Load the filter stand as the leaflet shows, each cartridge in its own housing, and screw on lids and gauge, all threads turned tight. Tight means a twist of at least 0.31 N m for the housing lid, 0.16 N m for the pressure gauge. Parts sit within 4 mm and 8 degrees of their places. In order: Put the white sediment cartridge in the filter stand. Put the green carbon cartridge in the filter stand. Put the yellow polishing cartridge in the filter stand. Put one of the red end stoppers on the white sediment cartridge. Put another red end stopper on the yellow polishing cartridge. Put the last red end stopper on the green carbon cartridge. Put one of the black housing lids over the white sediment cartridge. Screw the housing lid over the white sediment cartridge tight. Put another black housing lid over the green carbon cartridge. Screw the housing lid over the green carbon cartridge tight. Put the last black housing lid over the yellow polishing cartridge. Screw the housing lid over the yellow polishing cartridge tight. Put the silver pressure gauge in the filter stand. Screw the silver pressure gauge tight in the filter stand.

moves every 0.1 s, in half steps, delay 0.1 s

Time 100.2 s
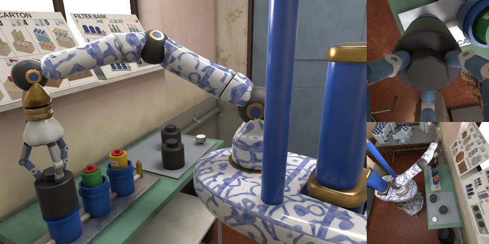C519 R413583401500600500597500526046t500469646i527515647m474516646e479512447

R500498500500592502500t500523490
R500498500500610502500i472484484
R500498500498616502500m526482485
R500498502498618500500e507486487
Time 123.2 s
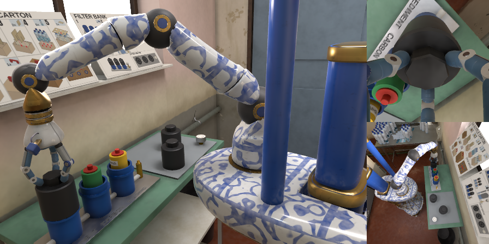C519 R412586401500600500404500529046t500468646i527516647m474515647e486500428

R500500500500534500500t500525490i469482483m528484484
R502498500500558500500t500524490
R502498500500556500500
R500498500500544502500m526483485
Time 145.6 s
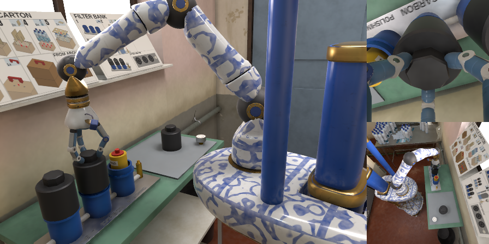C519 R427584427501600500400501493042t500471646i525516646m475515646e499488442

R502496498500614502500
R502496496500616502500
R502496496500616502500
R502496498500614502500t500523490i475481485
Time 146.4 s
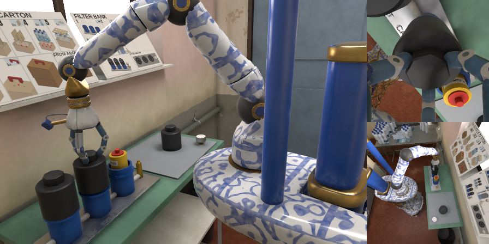C519 R427585427500600500508500600043t500471646i526515646m476515646e500486432

R500496498500614500500
R500494498500614500500
R500494498500610502500
R500494498500572502500i473483485m524481485
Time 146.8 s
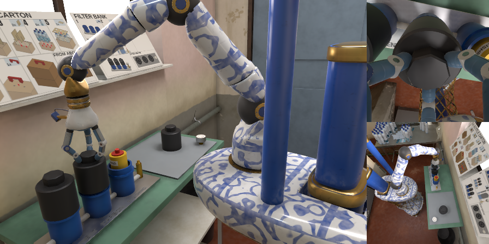C519 R427585427501600500581499559043t500471646i527515646m476515646e500486426

R500494500500528502500
hold
hold
R500496500500500500500t500519492i478485489m520485489
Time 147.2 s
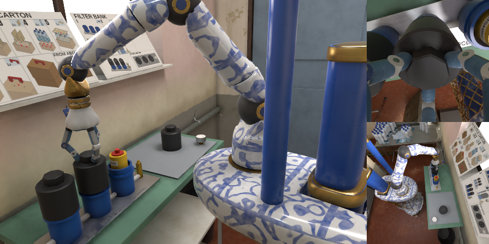C519 R427585427500600500595500530043t500471646i526515646m476515646e500486424

R500496500500502500500t500508498i491494497m508494497
Rt500499500i501500500m499500500
R500498500500498500500t500499500m499500500
R500500500500500500500t500498500i501501500m499500500
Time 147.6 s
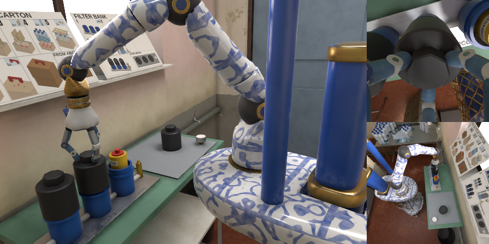C519 R427585427500600500596500530046t500469647i528516646m474516646e500486424

Rt500498500i501501500m499500500
Rt500495500i504502500m495502500
R502500500500494500500t500494500i506503500m492503500
R502500500500470500500i504502500
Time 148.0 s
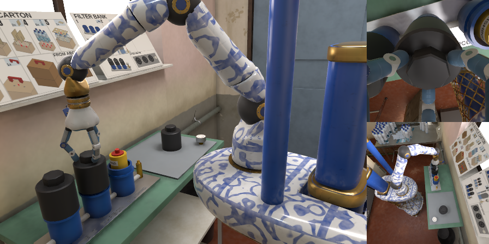C519 R427585427500600500595500530053t500465647i531518646m471518646e500486424

R500500500500444500500
R500500500502416498500t500499500
R500500500502396498500
R500500500500386500500
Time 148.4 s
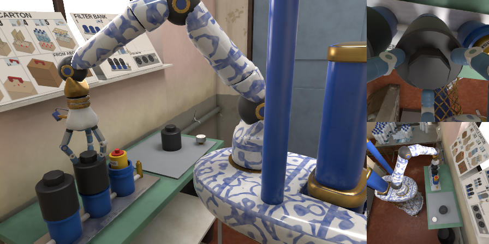C519 R427585427500600500570499571062t500462647i534519646m466520646e500486427

R500500502500384500500
R502500502500386498500
R502500500500386498500
R500500500500384500500e499502532
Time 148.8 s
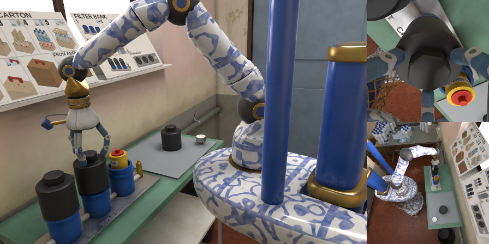C519 R427585427500600500492500600062t500461647i534519646m466520646e500486431

R500500500500384500500
R500500500500386498500
R500500498500386498500
R500500500500386500500
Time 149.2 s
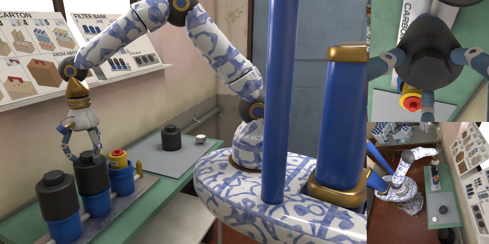C519 R427585427500600500419500559062t500461647i534519646m466520646e500487438

R500500500500386500500
R500500500500384498500
R500500500502384498500
R500500500502386500500
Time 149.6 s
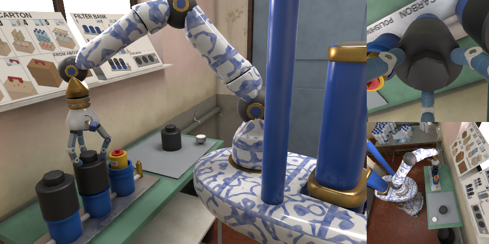C519 R427585427500600500403500477062t500461647i534519646m466520646e499488443

R500500500500386500500
R500500500500386498500
R500500500500386498500e493516536
R500500500500384498500
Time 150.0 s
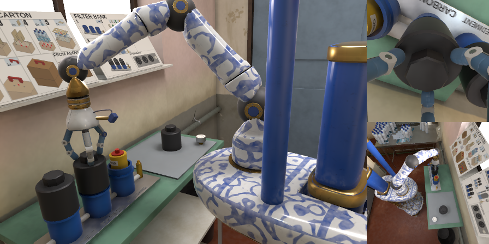C519 R427585427500600500454500411062t500461647i534519646m466520646e498490449

R500500502500384500500
R502500500502386500500
R502500498502386500500
R500500500500386498500
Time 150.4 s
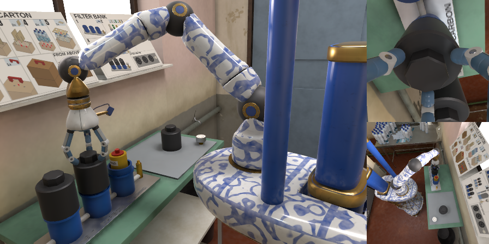C519 R427585427500600500537500407062t500461647i534519646m466520646e497493456

R500502502500386498500
R500500500500386500500e493528536
R500500498500386500500
R500500500500384500500
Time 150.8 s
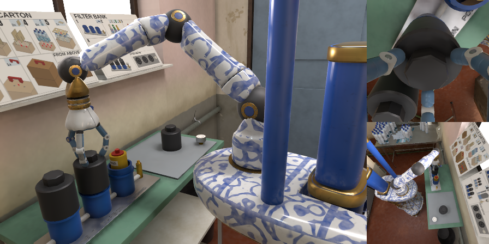C519 R427585427500600500595500468062t500461647i534519646m466520646e496498463

R500502500500392500500
R502500500500434500500
R500500500500476500500
hold
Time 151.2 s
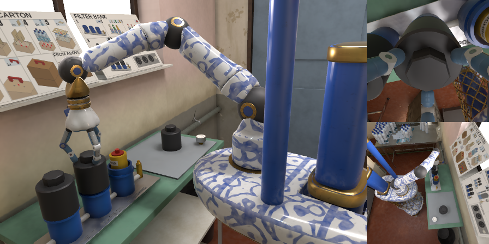C519 R427585427500600500596500529062t500461647i534519646m466519646e495503468

R500500500
Rt500503500i498499500m502499500
R502498500500502500500t500505500i496498500m504498500
Rt500505500i496498500
R500496500t500505500i496498500m504498500
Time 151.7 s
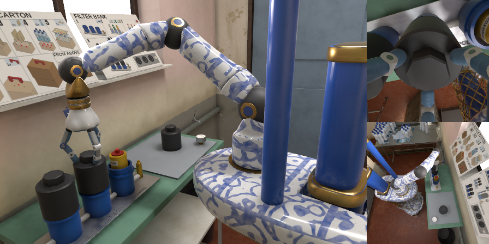C519 R427585427500600500596500529058t500464647i532518646m467519646e495503468

Rt500505500i496498500m504498500
Rt500505500i496498500m504498500
Rt500500499i496498500m504498500
Rt500499499i501500500m503498500
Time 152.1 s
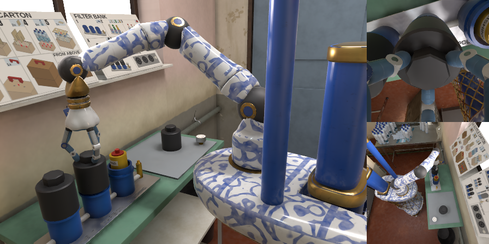C519 R427584427500600500596500529048t500469647i528516647m472516646e495503468

Rt500501500i499500500m499500500
Rt500511497i488493496m510494496
R500498502500506500500t500520493i477487489m521488490
R502498500500534500500t500526489i470482483m528483484
R502498500500564500500i471483484m527483485
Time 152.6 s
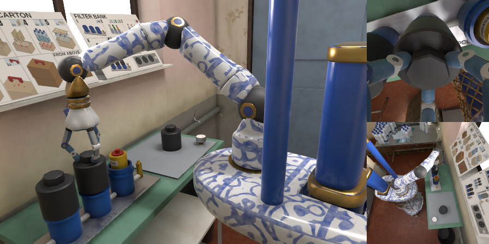C519 R427584427500600500596500527044t500470646i526515646m475515646e495503468

R502498502500590500500
R500498502500606500500m525484486
R502498502500614500500t500524490i472483485e506476474
R502496502500616500500
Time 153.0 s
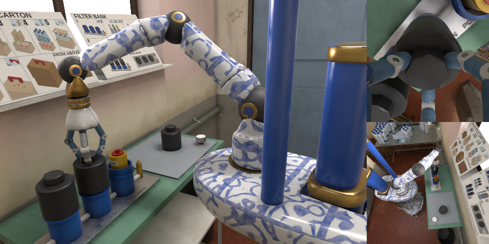C519 R427585427500600500594500467042t500470646i525515646m476515645e496499463

R502498502500614500500
R502496502500614500500
R502496502500614500500
R504496502500614500500
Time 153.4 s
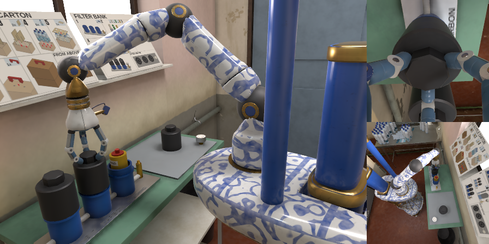C519 R427585427500600500537500407042t500470646i525515646m475515646e497494457

R504496500500614502500
R504496500500614502500
R504496500500614500500i474482485m527483485
R504496500500614500500
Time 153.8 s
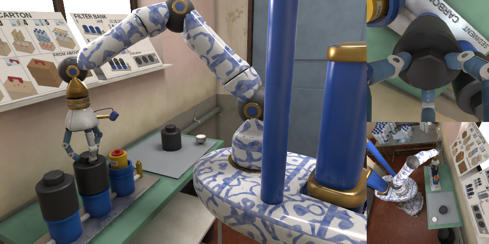C519 R427585427500600500454500411042t500471646i525516646m475515646e498490450

R504496500500614502500
R504496500500614502500
R504496500498614502500
R504496498498614502500e506494480
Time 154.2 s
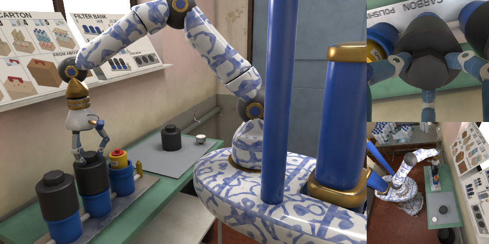C519 R427585427500600500403500476042t500471646i525516646m475516646e499488443

R504496498500616500500i473481485m526482485
R502494498500614500500
R502496498500614502500
R502496498500614502500
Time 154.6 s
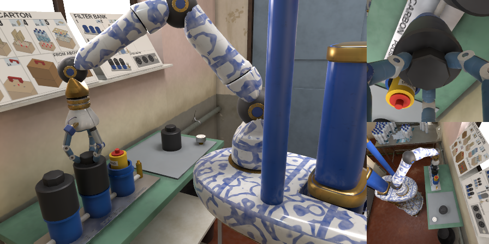C519 R427586427501600500418501558042t500471646i526515646m476516646e499488439

R502494498500614502500
R502494498500614502500
R502494498500614502500
R500494498500614500500
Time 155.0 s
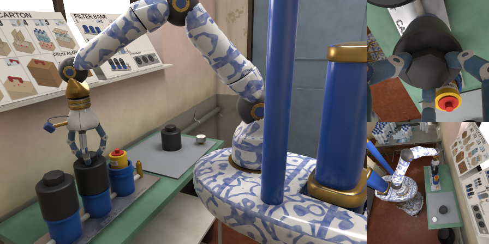C519 R427586427500600500489500599042t500471646i526515646m476516646e500487433

R500494498500614500500
R500494500500614502500i472481483m525481485
R500494500500614502500
R500494500500606502500
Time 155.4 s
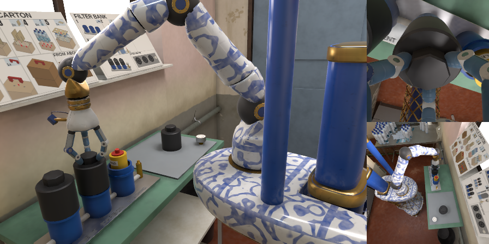C519 R427586427500600500568500574042t500471646i526515646m476516646e500487428

R500494500500568500500
hold
hold
hold
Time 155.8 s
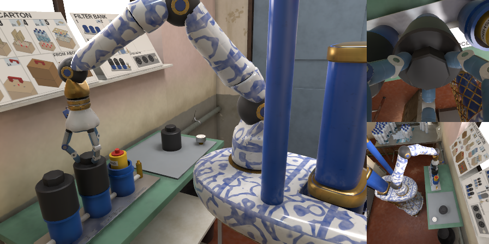C519 R427586427501600500595500531042t500471646i526515646m476515646e500487424

R502494500500502500500t500513496i485490494m513490494
R502496500t500501500i499500500m501500500
Rt500499500i501500500m499500500
R500498502t500499500i501501500m499501500
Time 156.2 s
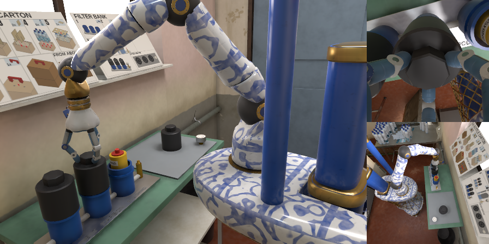C519 R427586427500600500595500530045t500469647i527516647m475516646e500487424

R500500502t500499499i501501499m499501499
R502502500t500498499i502501499m498501499
Rt500492500i506503500m493503500
R500500500500494500500t500494500
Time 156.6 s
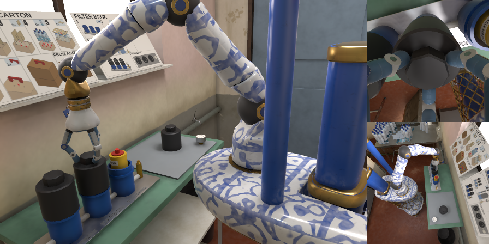C519 R427586427501600500595500530050t500466646i529517646m473517646e500487424

R500500500500470500500m495502501
R500500500502444500500
R500500500502418500500m499500500
R500500500500400500500
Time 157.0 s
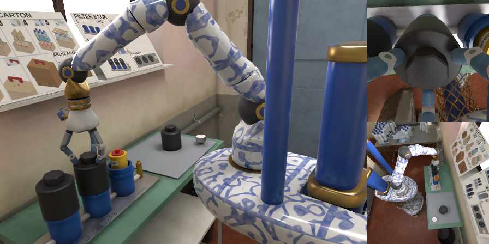C519 R427586427500600500583500557061t500461646i534519647m467520647e500487426

R500500502500394498500
R500498500500392498500
R500500500500392500500e500500530
R502500500500392500500
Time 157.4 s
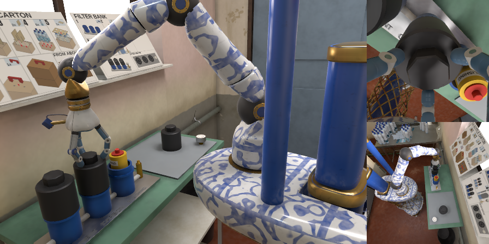C519 R427586427500600500517500598061t500461646i534519647m466520646e499487430

R502500502500392498500
R500500500500392498500
R498500500500392500500
R500498500500392500500
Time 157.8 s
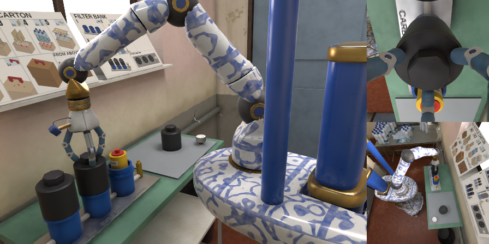C519 R427586427500600500449500586062t500461646i534519647m466520646e499487436

R500500500500392498500
R500500500500392498500
R500500502500392498500
R502500502500392500500
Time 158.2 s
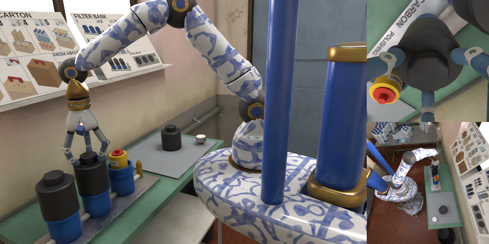C519 R427586427500600500401500512062t500461646i534519647m466520646e499488441

R500500500500392500500
R500500500500392500500e495510532
R500500500502392498500
R500500500502392498500
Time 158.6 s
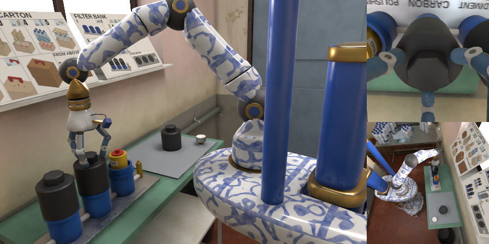C519 R427586427500600500423500436062t500461646i534519647m466520646e498490447

R500500498500392500500
R500500500500392500500
R502500502500392498500
R500500500500398498500
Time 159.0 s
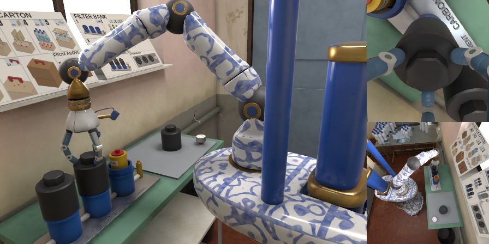C519 R427586427500600500494500400062t500461646i534519647m466520646e498492453

R500500500500436500500
hold
hold
hold
